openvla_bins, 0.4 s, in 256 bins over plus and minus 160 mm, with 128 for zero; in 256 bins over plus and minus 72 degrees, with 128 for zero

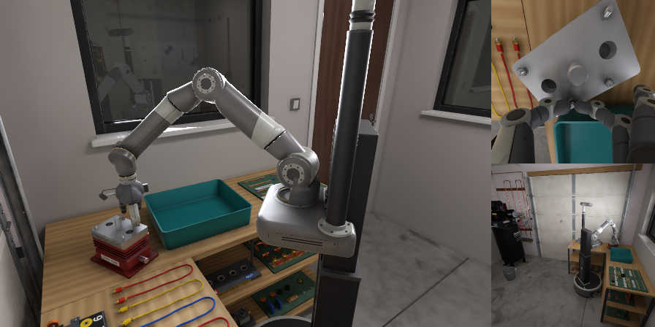R -431 229 1095, 0 93 35, -46 -31 83, 5, tips 0 -16 159, 30 111 168, 0 12 161, -30 112 167. Base. Camera 753, 0 -94 -35

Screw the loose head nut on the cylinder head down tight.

129 128 128 128 185 150 0 128 128 128 128 126 130 128 128 127 128 121 132 128 128 128
